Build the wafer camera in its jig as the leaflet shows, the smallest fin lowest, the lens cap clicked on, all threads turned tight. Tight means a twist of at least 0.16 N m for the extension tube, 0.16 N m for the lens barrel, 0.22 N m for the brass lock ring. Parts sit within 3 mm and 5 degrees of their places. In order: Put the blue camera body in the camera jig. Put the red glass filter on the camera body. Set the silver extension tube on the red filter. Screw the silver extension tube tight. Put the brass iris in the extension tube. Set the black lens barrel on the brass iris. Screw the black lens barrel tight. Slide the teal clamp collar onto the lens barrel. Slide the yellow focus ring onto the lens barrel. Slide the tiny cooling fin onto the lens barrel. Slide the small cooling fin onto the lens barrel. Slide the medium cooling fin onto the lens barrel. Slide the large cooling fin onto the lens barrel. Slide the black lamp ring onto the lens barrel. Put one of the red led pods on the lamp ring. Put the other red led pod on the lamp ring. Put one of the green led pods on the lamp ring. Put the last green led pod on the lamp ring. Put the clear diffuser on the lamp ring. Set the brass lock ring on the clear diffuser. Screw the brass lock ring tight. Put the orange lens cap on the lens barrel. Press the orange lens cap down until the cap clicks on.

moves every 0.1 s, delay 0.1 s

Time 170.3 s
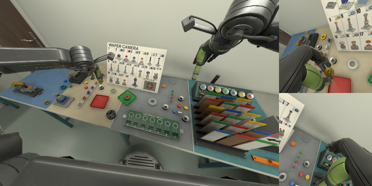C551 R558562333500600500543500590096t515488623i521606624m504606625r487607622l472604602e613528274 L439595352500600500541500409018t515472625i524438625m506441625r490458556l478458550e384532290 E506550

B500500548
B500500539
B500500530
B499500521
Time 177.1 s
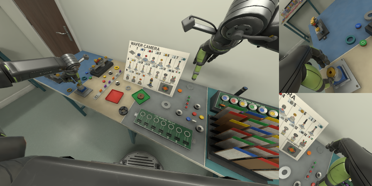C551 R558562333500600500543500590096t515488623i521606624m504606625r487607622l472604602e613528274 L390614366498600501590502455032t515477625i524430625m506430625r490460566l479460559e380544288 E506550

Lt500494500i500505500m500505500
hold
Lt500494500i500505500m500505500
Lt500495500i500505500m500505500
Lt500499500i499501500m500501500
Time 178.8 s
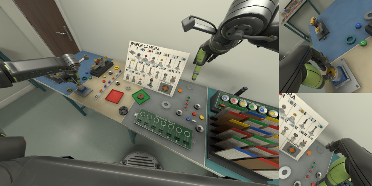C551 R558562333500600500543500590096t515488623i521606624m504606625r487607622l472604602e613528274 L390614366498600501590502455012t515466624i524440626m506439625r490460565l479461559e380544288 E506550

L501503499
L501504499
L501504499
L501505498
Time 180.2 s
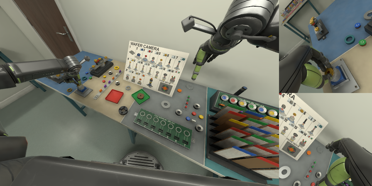C551 R558562333500600500543500590096t515488623i521606624m504606625r487607622l472604602e612528275 L390616368497600502589504455011t514467624i524439626m506442624r490460566l478461560e380546290 E506550

L499490497t501517499i500488499m501474503
L498483497t500505499i500496500m500484501
L498479494t500498500m499502499
L497478490m499508499
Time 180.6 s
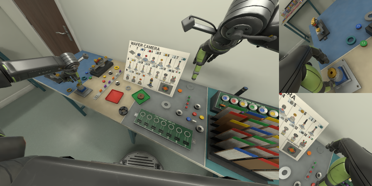C551 R558562333500600500543500590096t515488623i521606624m504606625r487607622l472604602e613528273 L390611365498600501590502455047t515483624i524425625m507417627r490460566l478461560e380544286 E506550

L498482491m500508499
L499490496m500504499
hold
hold
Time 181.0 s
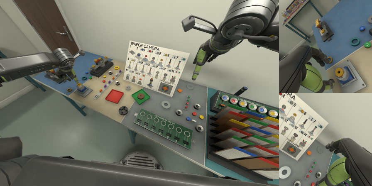C551 R558562333500600500543500590096t515488623i521606624m504606625r487607622l472604602e613528274 L389606364498600501590502456041t515481624i524426625m506425625r490460566l478461560e378543285 E506550

hold
hold
Ri501500500r500492501l500499501 L501499498
Ri502500500m501500500r500462496l502480507
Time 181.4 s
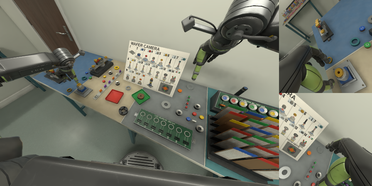C551 R558562333500600500543500590096t515488623i521606624m504606625r487607622l472604602e613528274 L389606364498600501590502455041t515481624i524426625m506425625r490460566l478461560e378543284 E506550

Ri502500500m502500500r502437471l505448498
Rm502500500r502447450l507438471
Rr502474452l505459452
Rr501496473
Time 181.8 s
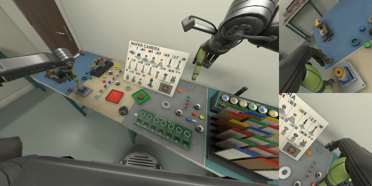C551 R558562333500600500543500590096t515488623i523606624m506606625r489540576l479538578e613528274 L389606364498600501590502455041t515481624i524426625m506425625r490460566l478461560e378543284 E506550

Rl500500483
hold
R506501500500501500500t500511501i500485501m500488500r500500499l501501498
R516504501500504500500t500512501
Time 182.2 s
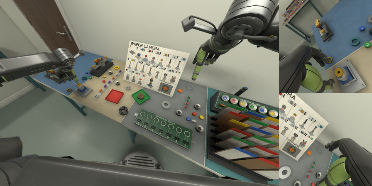C551 R559562333500600500544500590096t515490624i523601625m506604625r490540567l479538561e614528273 L389606364498600501590502455041t515481624i524426625m506425625r490460566l478461560e378543284 E506550

R529509503500507500500t500514501i501488500m500488500
R542514506500510500500t500512500i501489500m500488500
R550517507500512500500t500512500i500488500m500488500
R552517507501513500500t500512500i500488500m500488500
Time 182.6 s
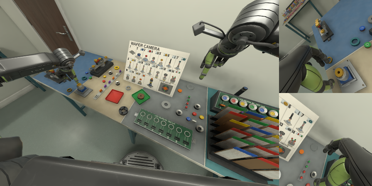C551 R575568336500600500556500583062t515508624i524583626m506586625r490540566l479539560e619534267 L389606364498600501590502455041t515481624i524426625m506425625r490460566l478461560e378543284 E506550

R552517507501513500500t500511500i500490500m500488500
R552517508500512500500t500510500i500495500m500493500
R553517508500513500500t500502500i500496500m500495500
R553517508500513499500t500502500m500497500e507509488
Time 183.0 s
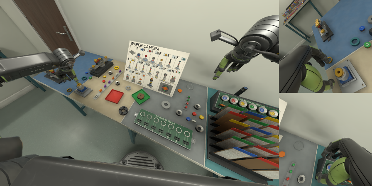C551 R598576339499600500571501571041t515519625i524574626m506575625r490540566l479539560e624540260 L389606364498600501590502455041t515481624i524426625m506425625r490460566l478461560e378543285 E506550

R552517508501513499500i500498500e505505490
R552517508501513500500t500508499i499496499m500496499r500500498l500500498e504508493
R552517508501513500500t500502500i500499500m500498500r500500499l500500499e502508498
R553518508500513499500i500501500m501500500
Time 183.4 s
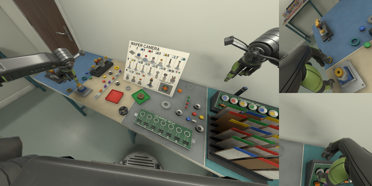C551 R621584343499600500583501555033t515523624i523570625m506571625r490540565l479539559e626544257 L389606364498600501590502455041t515481624i524426625m506425625r490460566l478461560e378543285 E506550

R552517508500513499500m500501500r500500501l500500501
R551517508501513500500m500501500
R551517508501513500500
R551517508500513499500
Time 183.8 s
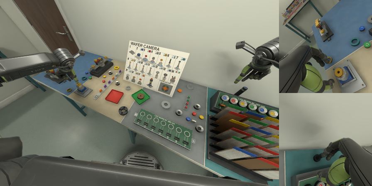C551 R644592346499600500593501538037t515521624i524572625m506572625r490540566l479539560e625546260 L389606364498600501590502455041t515481624i524426625m506425625r490460566l478461560e378543284 E506550

R547515508500511499500
R539513507501509499500
R525508504501507499500
R510502502
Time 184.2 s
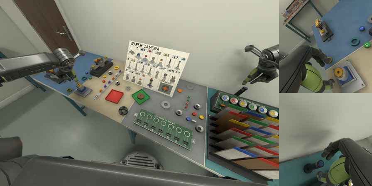C551 R661599349500600499597500524037t515521624i524572625m506573625r490540566l479539560e622549267 L389606363498600501590503455041t515481624i524426625m506425625r490460566l478461560e377543284 E506550

hold
hold
hold
hold
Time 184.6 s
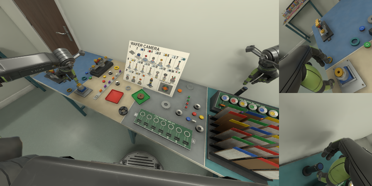C551 R661599349500600500597500524037t515521624i524572625m506573625r490540566l479539560e622549268 L389606363498600501590502456041t515481624i524426625m506425625r490460566l478461560e377543284 E506550

hold
R498498500
hold
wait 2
R502506497
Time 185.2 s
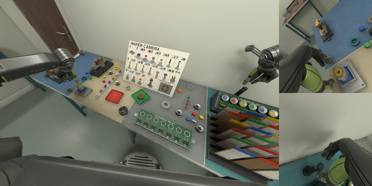C551 R661598350500600500597500524037t515521624i524572625m506573625r490540566l479539560e622548268 L389606363498600501590502455041t515481624i524426625m506425625r490460566l478461560e377543284 E506550

R505513494
R506517492
R505517493
R503516496
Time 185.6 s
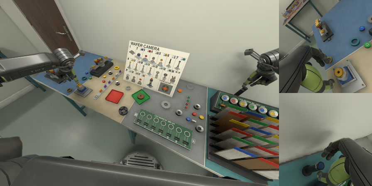C551 R663603348500600500597500524037t515521624i524572625m506573625r490540566l479539560e622550266 L389606363498600501590502455041t515481624i524426625m506425625r490460566l478461560e377543284 E506550

R501515497
R500512499
R499510499
R499506499
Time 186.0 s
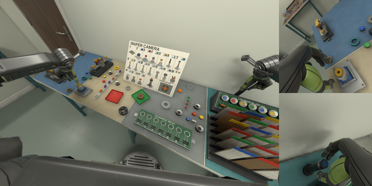C551 R664611347500600500597500524037t515521624i524572625m506573625r490540566l479539560e622553266 L389606363498600501590502456041t515481624i524426625m506425625r490460566l478461560e377543284 E506550

R499503499
R500501499
hold
hold
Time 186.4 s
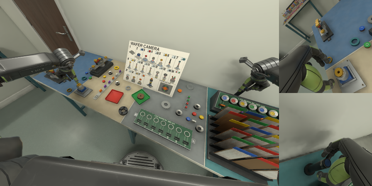C551 R664613347501600500597500524037t515521624i524572625m506573625r490540566l479539560e622554266 L389606363498600501590502455041t515481624i524426625m506425625r490460566l478461560e377543284 E506550

hold
Rt500506500i500495500m500495500
hold
Ri500495500m500495500
Rt500505500i500495500m500495500
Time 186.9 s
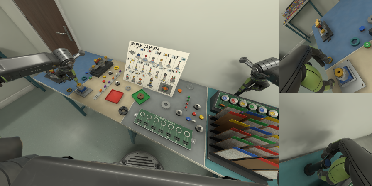C551 R664613347500600500597500524027t515526625i524568625m506568625r490540566l479539560e622554266 L389606363498600501590502455041t515481624i524426625m506425625r490460566l478461560e377543284 E506550

Rt500504500i500495500m500495500
Rt500504500i500495500m500495500
Rt500500499i500495500m500495500
Rt500502500i500499500m500499500
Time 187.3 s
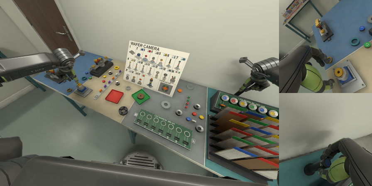C551 R664613347500600500597500524020t515529625i524563626m506563626r490540566l479539560e622554266 L389606363498600501590502455041t515481624i524426625m506425625r490460566l478461560e377543284 E506550

Rt500509498i499497499m500498499r500500499l500500499
Rt501516496i499496498m500496498r500500497l500500497
Rt502519494i499493497m500493496l501500497
Ri499492497m500492496r500500497
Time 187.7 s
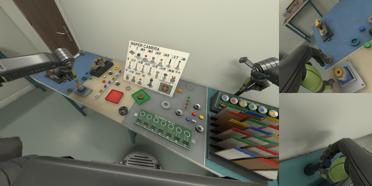C551 R664613347500600500597500524017t515531624i524563625m506563626r490540564l478539558e622554266 L389606363498600501590502455041t515481624i524426625m506425625r490460566l478461560e377543284 E506550

Ri499491497m499491496r500500497l501501498
Rl501500498
Rr500500497l500500498
Rr500500497l500500498
hold
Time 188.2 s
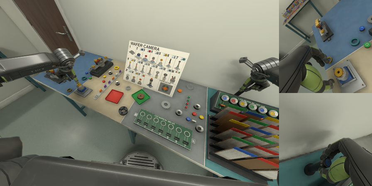C551 R664613347500600500597500524016t515531624i524562625m506563625r490540560l479540555e622554266 L389606363498600501590502455041t515481624i524426625m506425625r490460566l478461560e377543284 E506550

Rr500501498l500501498
hold
R499498498
Rr500501499l500501498
R500498498
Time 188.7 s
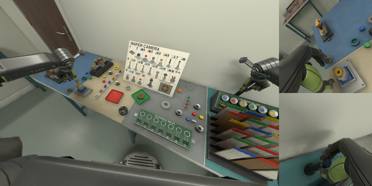C551 R663613347500600500597500524016t515531624i524562625m506563625r490541558l478541552e622554266 L389606363498600501590502455041t515481624i524426625m506425625r490460566l478461560e377543284 E506550

hold
Rr499501499
R499496499 L501497498
R499487499 L508490494500503499500
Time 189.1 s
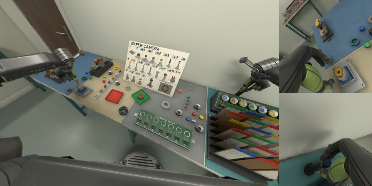C551 R664613347500600500597500524016t515531624i524562625m506563625r490542556l478542551e623554266 L389606363498600501590503455041t515481624i524426625m506425625r490460566l478461560e377543284 E506550

R499475499 L516481488500507499500
R500460499500499500500 L523474483500511499500
R498447498500498500500 L525472482499512498500
R492443497500497500500e499477497 L516481488499508499500
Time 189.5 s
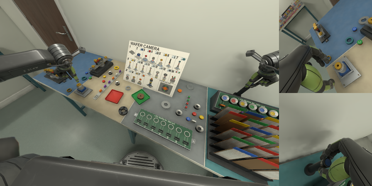C551 R663597347500600500597500525016t515531624i524562625m506563625r490542556l478542551e623548265 L398596357500600501582501443041t515481624i524426625m506425625r490460566l478461560e375541279 E506550

R483447496500497500500e500479495 L504493495e500495498
R467462492500498500500 Le501496501
R453477488500498500500
R447490485500497500500
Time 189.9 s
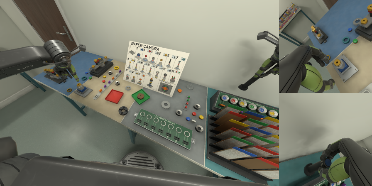C551 R653581345500600500596500528016t515531624i524562625m506563625r490542556l478542551e624543262 L400595356500600500581500441041t515481624i524426625m506425625r490460566l478461560e375540279 E506550

R445496484500497500500
R443499484499498500500 L500499498
R443500484499498501500
R443500485500497501500
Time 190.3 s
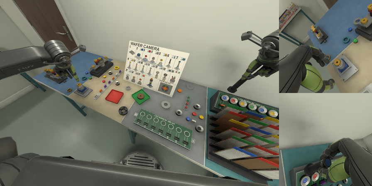C551 R626580338501600500595499532016t515531624i524562625m506563625r490542556l478542551e626542257 L400595356500600500581500441041t515481624i524426625m506425625r490460566l478461560e375540279 E506550

R443500485500497501500
R443500485499497501500
R443500485499498501500e491491517
R443501485499498501500e488483519
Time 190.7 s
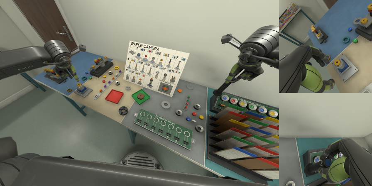C551 R605580333501600501593499536016t515531624i524562625m506563625r490542556l478542551e625542260 L400595356500600500581500441041t515481624i524426625m506425625r490460566l478461560e375540279 E506550

R444502485499497500500e485475519
R448511486e482472520
R455522487499498501500e480476520
R473532491499498501500e487491516
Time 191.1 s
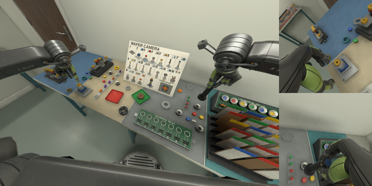C551 R580585327501600500592499540016t515531624i524562625m506563625r490542556l478542551e616529270 L400595356500600500581500441041t515481624i524426625m506425625r490460566l478461560e375540279 E506550

R490535496e495506511
R499523498500499501500
hold
hold
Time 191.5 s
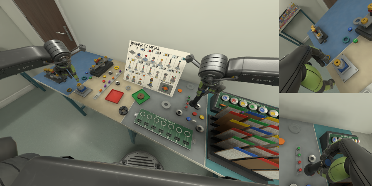C551 R577595326500600500591500541016t515531624i524562625m506563625r490542556l478542551e615531273 L400595356500600500581500441041t515481624i524426625m506425625r490460566l478461560e375540279 E506550

hold
Ri498490497r500501499
hold
R501500500 L500499500
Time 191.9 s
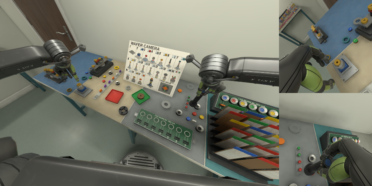C551 R577594326500600500591500541016t515531624i524562625m506563625r490543556l478542551e615531273 L400595356500600500581500441041t515481624i524426625m506425625r490460566l478461560e375540279 E506550

R502500500
hold
hold
hold
B501502500
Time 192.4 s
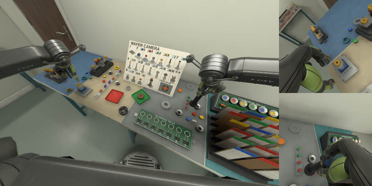C551 R577595326500600500591500541016t515531624i524562625m505563625r490543556l478542550e615531273 L400595357500600500581500441041t515481624i524426625m506425625r490460566l478461560e375540279 E506550

B502507500
B505514500
B508522500
B511529499
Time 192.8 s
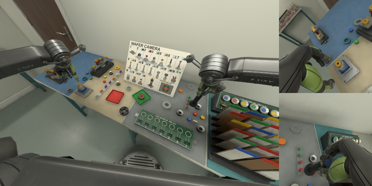C551 R577595326500600500591500541016t515531624i524562625m505563625r490543556l478542550e612531274 L399594357499600500581501441041t515481624i524426625m506425625r490460566l478461560e372540281 E506550

B514536499
B516543500
B518548500
B520552499
